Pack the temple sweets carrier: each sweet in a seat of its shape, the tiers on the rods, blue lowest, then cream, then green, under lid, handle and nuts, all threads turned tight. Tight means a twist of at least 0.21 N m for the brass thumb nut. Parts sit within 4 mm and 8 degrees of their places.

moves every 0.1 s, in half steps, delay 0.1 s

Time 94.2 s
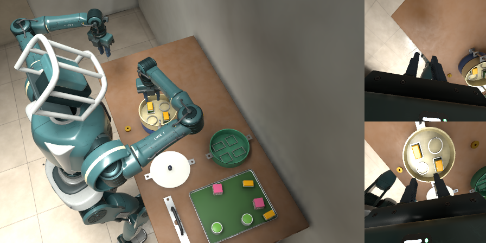C558 R464808472501600502599499511039e505750408 L405805540500600500588500453028e331754525

R552524396498510499500
R553528395498510499500
R553528395499510502500
R552526396499510502500
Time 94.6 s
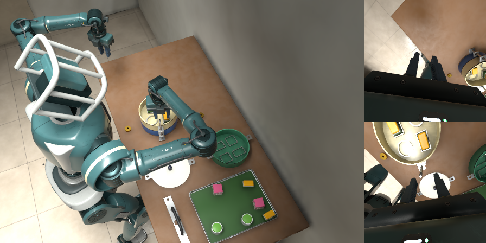C558 R476812451501600501600499504039e515752386 L405805540500600500588500453028e331754525

R552526396498510499500e507508379
R552526396498510499500e495506380
R552524396498512499500
R551526398500510500500
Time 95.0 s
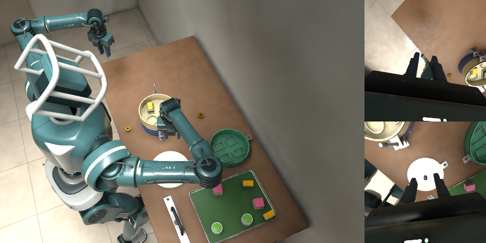C558 R487817429501600501600499496039e517754360 L405805540500600500588500453028e331753525

R551526398500510500500
R551524398498510499500
R552524396497510501500
R552526396497510501500
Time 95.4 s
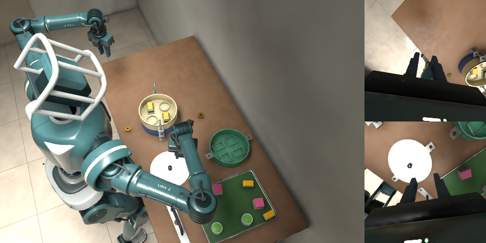C558 R498822408501600501599499488039e509757333 L405805540500600500588500453028e331753525

R551524398500510500500
R551524398500510500500
R554524397498512499500e429508429
R554524397498512499500e430506443
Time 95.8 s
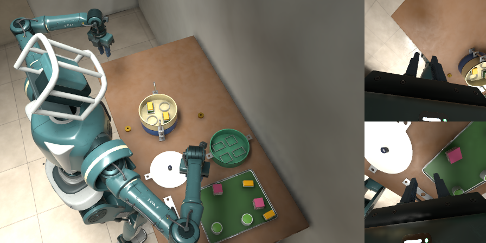C558 R509827386500600501598500481039e494759313 L405805540500600500588500453028e331753525

R551524398500510500500e435504452
R550524400500510500500e443500463
R549528402498510499500e454502471
R548532408498508499500
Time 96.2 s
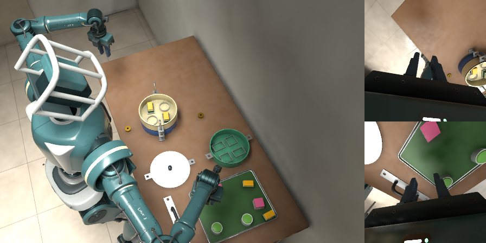C558 R520833365500600501596500474039e481760302 L405805540500600500588500453028e331754525

R544536417498508499500
R530536439500506500500
R518534466501504498500
R507520486
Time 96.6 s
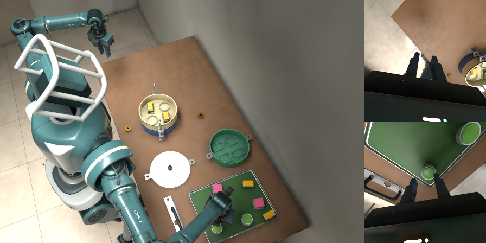C558 R529840348500600501595500468039e476760299 L405805540500600500588500453028e331754525

hold
R500500500
hold
R500502500500500500515
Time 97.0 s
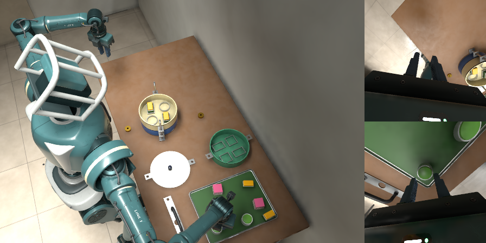C558 R530843346501600501595499468039e477759299 L405805540500600500588500453028e331754525

R500514500
R499526502
R499538502
R500542500
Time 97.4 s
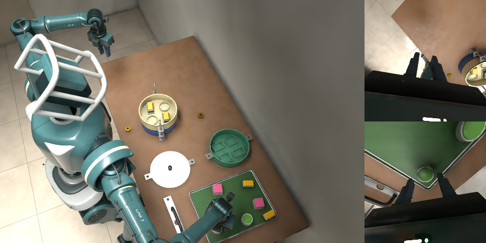C558 R530846346501600501595499468054e478759300 L405805540500600500588500453028e331754525

R500540500
R500534500
R500522500
hold
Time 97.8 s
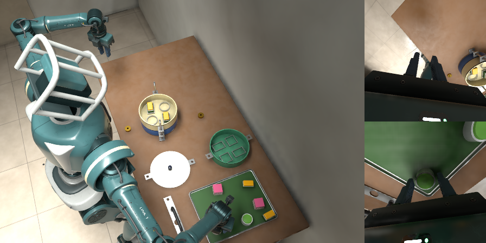C558 R530854346501600501595499468054e481760302 L405805540500600500588500453028e331754525

hold
hold
hold
R500500500499500502487
hold
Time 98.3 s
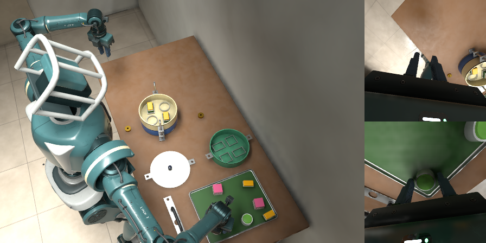C558 R530855346501600501595499468054e482760303 L405805540500600500588500453028e331754525

hold
hold
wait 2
R497480505
R492458516
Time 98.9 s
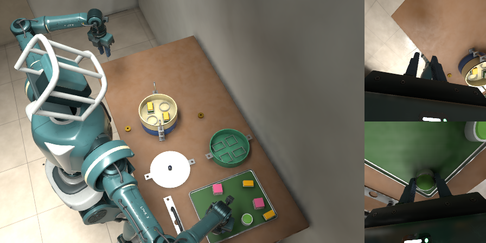C558 R529854346500600501595500468043e482760303 L405805540500600500588500453028e331754525

R480440539
R466436561500502500500e488504496
R456442581e504506502
R451452589
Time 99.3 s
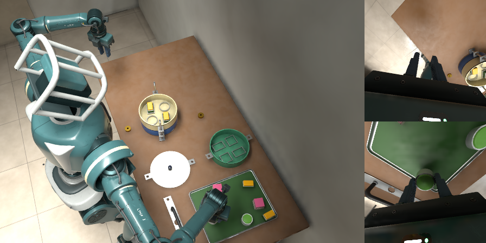C558 R524842356501600501594500467043e479760301 L405805540500600500588500453028e331754525

R448458595
R446462598
R446464598
R446464598
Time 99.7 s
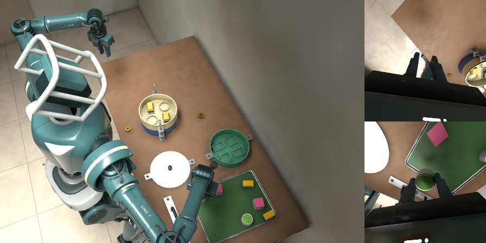C558 R513833376501600500594499467043e486760306 L405805540500600500588500453028e331754525

R445462597500502500500
R445462597e571490576
R447462597e571484589
R447464597e564482601
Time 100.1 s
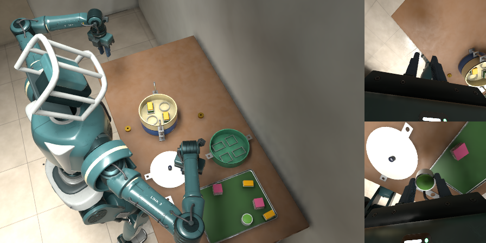C558 R501825396501600500594499466043e500759319 L405805540500600500588500453028e331753525

R446464598e560482610
R446464598e552480617
R446462598e541478625
R446462598502502501500e529476621
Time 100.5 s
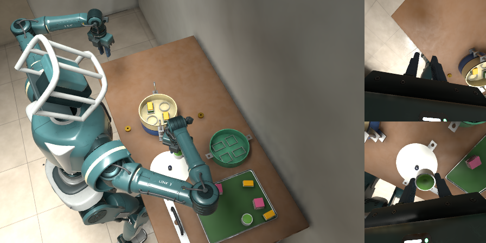C558 R490818416501600500594499466043e513755342 L405805540500600500588500453028e331754525

R445464596e516476626
R445462596e505478624
R446462598e495474622
R446464598
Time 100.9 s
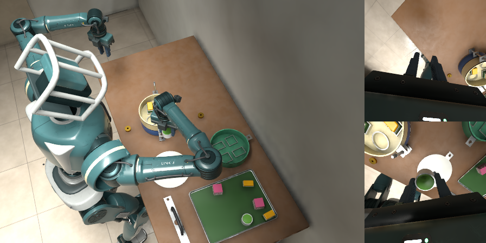C558 R478810436501600500594499465043e517750369 L405805540500600500588500453028e331754525

R446466598
R445472596500502500500
R450494591
R454518584
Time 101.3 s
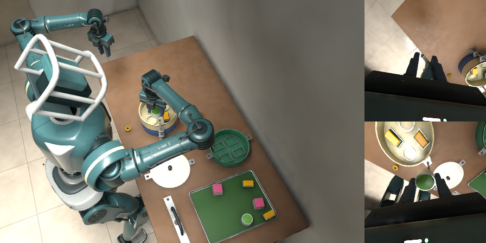C558 R467804456501600500593499464043e512746393 L405805540500600500588500453028e331754525

R464550565
R477572544
R491582522
R497584510
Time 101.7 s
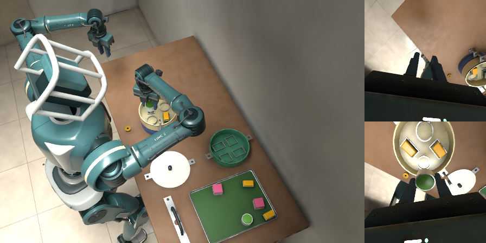C558 R460815469501600499593499464043e505750409 L405805540500600500588500453028e331754525

R499584502
R498580499502500501500
R501566498
R501550498
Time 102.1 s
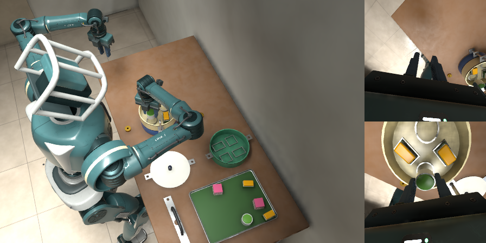C558 R460832469500600500593500464043e504760411 L405805540500600500588500453028e331754525

R500528500
hold
R500500500
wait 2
R500504500
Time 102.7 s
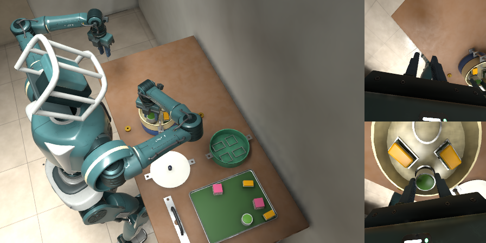C558 R460837470500600500593500464043e504764411 L405805540500600500588500453028e331754525

R500508500
R500512500
R500510500
R500510500
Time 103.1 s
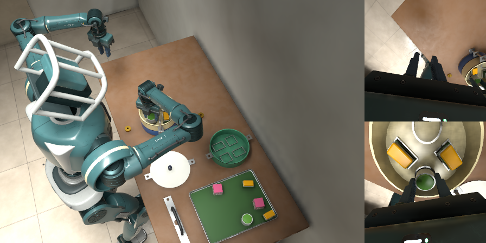C558 R460838470500600500593500464043e503764411 L405805540500600500588500453028e331754525

R500508500
R500508500
R500508500
hold
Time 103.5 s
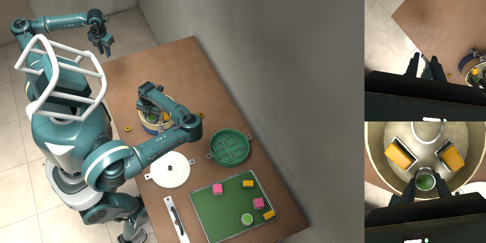C558 R460840470500600500593500464043e503766411 L405805540500600500588500453028e331754525

hold
hold
R500500500500500500511
hold
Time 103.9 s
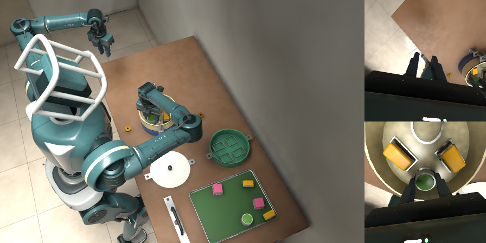C558 R460841470500600500593500464044e503766411 L405805540500600500588500453028e331754525

hold
hold
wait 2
R500480500e503480499
R500456500
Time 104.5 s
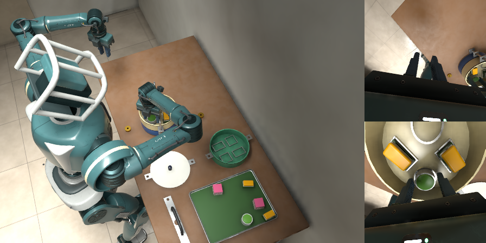C558 R460841469500600500593500464054e503766411 L405805540500600500588500453028e331754525

R500428500
R501410498
R508402493
R516404483
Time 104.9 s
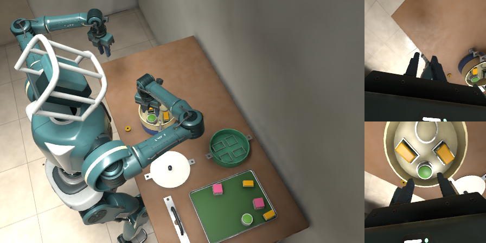C558 R460825469500600501593500464054e504758410 L405805540500600500588500453028e331754525

R530416464
R548436444500498500500
R562468429500496500500
R569496421498494499500
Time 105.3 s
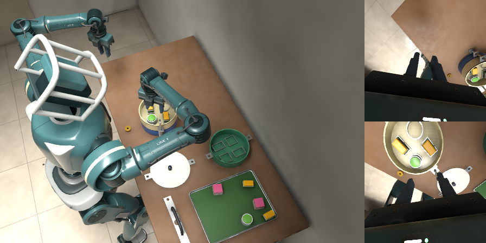C558 R468809460501600501594500465054e509749400 L405805540500600500588500453028e331754525

R572516418
R571526415497496501500
R571530415499496502500
R572528418500496500500e506512393
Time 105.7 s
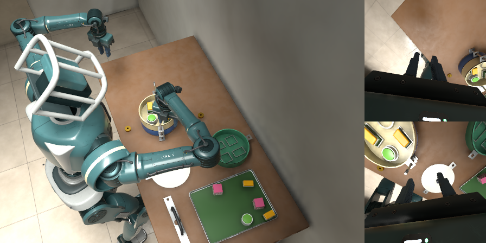C558 R483812443500600500595500468054e516750379 L405805540500600500588500453028e331754525

R572528418498496499500
R572526418498496499500
R570528417500496500500
R570528417500496500500
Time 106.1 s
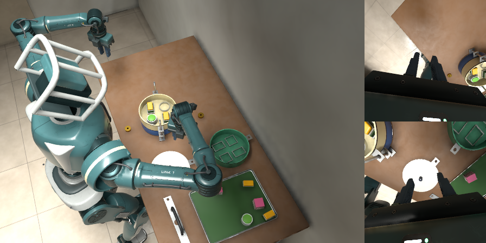C558 R498818426500600500596500471054e516754356 L405805540500600500588500453028e331754525

R570528417498496499500
R573528416498496499500
R572528418500496500500
R572528418500494500500
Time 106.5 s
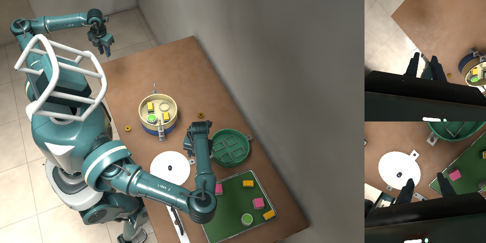C558 R513824409500600500597500474054e510757336 L405805540500600500588500453028e331754525

R572528418e468504440
R572528418499496497500e468502449
R572528418499496497500e470502457
R570528417500496500500
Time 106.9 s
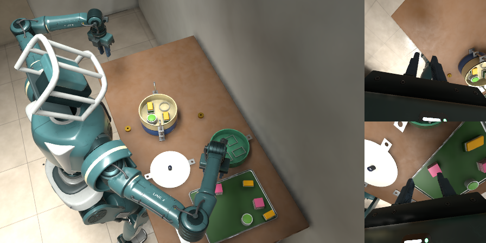C558 R528830392501600501597499477054e503759324 L405805540500600500588500453028e331754525

R570528417500496500500
R572528418500496500500
R572528418500496500500
R572526418500494500500
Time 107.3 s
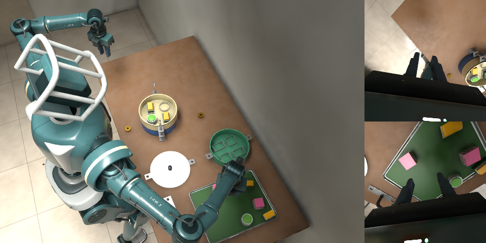C558 R544836374500600501598500480054e499760318 L405805540500600500588500453028e331754525

R569526419
R566524426499496497500
R550520443
R534514461
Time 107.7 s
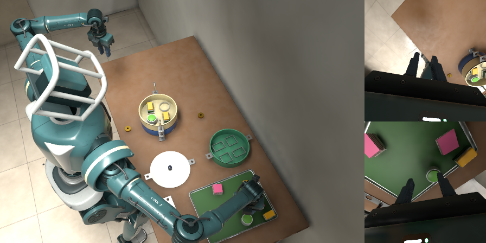C558 R558841358500600501599500483054e499761318 L405805540500600500588500453028e331754525

R517506480498498499500
hold
hold
hold
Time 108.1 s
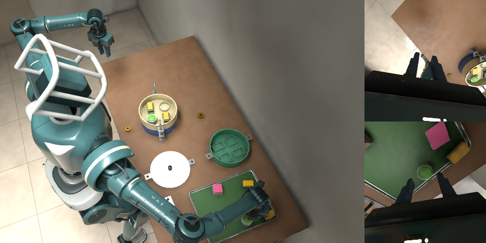C558 R561842355501600500599499484054e500762319 L405805540500600500588500453028e331754525

hold
R500516500
R500532500
R498544499
R500544500
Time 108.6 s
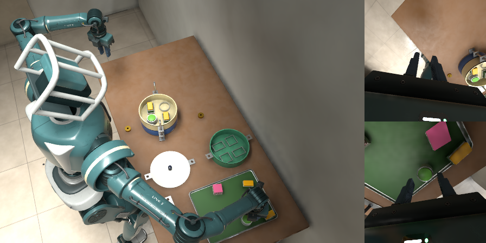C558 R561845355501600500599499484054e500762320 L405805540500600500588500453028e331754525

R499540502e512504515
R500532500
R502518501
hold
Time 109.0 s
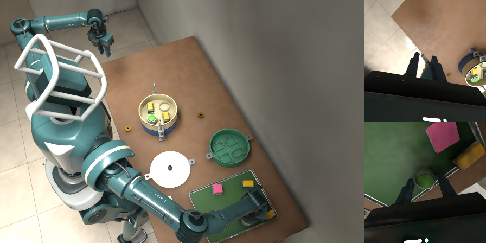C558 R561854355501600500599499484054e502763323 L405805540500600500588500453028e331754525

R500500500
hold
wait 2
R500500500502500501487
hold
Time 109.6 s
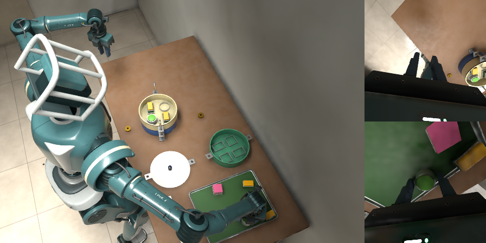C558 R561855355501600500599499484054e503764323 L405805540500600500588500453028e331754525

hold
hold
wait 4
R498500499
hold
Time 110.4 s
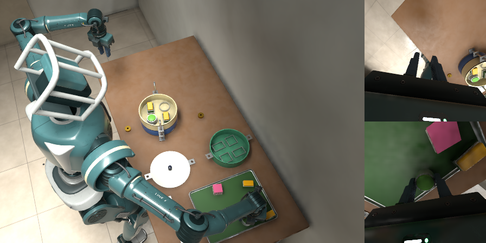C558 R561855355500600501599500484043e503764323 L405805540500600500588500453028e331754525

hold
hold
R497480505
R490460515
R474446541500502500500
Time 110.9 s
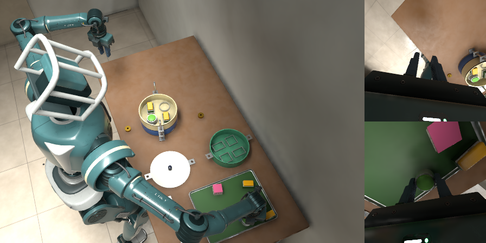C558 R560854355500600501599500484043e502763322 L405805540500600500588500453028e331754525

R459448565500504500500
R449456584500504500500
R441468591500504500500
R438476596500504500500
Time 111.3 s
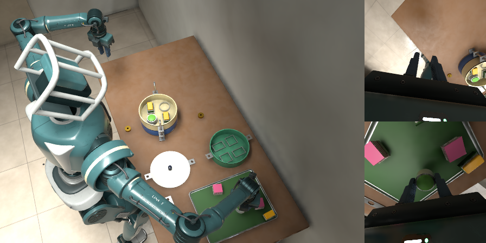C558 R553843367501600501598499482043e500761319 L405805540500600500588500453028e331754525

R438480596500504500500
R440482597499504502500e526492536 Le501500498
R440482597499504502500
R438482596500504500500
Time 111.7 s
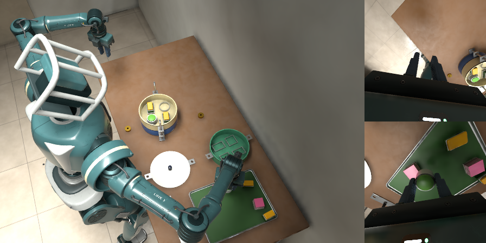C558 R540839387501600501598499479043e504760324 L405805540500600500588500453028e331754525

R438482596502504501500
R438482596502506501500
R438482596e533490571
R438482596500504500500
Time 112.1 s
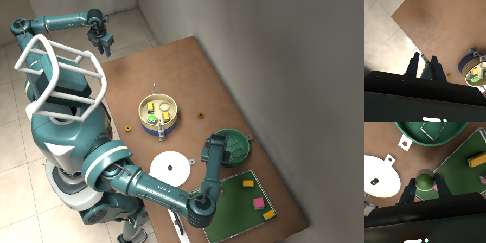C558 R527835407501600501597499476043e510760336 L405805540500600500588500453028e331754525

R438482596500504500500
R438482596500504500500
R438482596500504500500
R439480599502504501500
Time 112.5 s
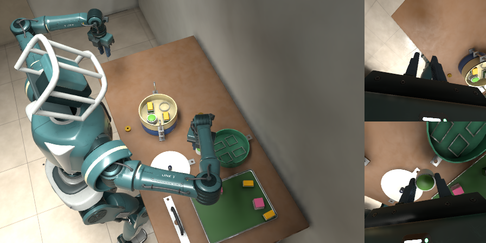C558 R514831427501600500596499473043e516758354 L405805540500600500588500453028e331753525

R440482597502504501500
R438482596502504501500e495490604
R438482596500504500500
R438480596500504500500
